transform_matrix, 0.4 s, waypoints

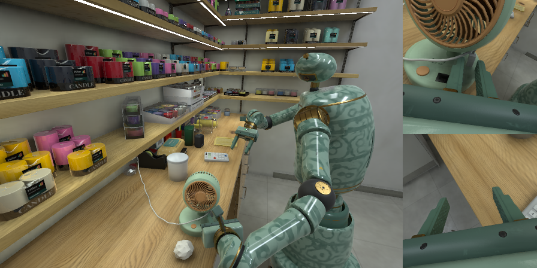R 413 198 118, 9 76 -65, 99 -12 1, 70. L 336 620 48, 66 -70 -28, -73 -68 1, 19. Camera 102 1086 526, 49 -80 -34, -85 -52 1
right matrix: 0.069 0.993 0.094 0.413 0.642 -0.116 0.758 0.198 0.764 0.008 -0.645 0.118; gripper: 0.070
left matrix: 0.197 -0.729 0.655 0.336 -0.200 -0.684 -0.701 0.620 0.960 0.007 -0.281 0.048; gripper: 0.019

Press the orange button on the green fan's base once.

right matrix: 0.069 0.993 0.094 0.413 0.642 -0.117 0.758 0.198 0.764 0.008 -0.645 0.118
left matrix: 0.333 -0.547 0.768 0.328 -0.209 -0.837 -0.506 0.653 0.920 0.008 -0.393 0.063; gripper: 0.007
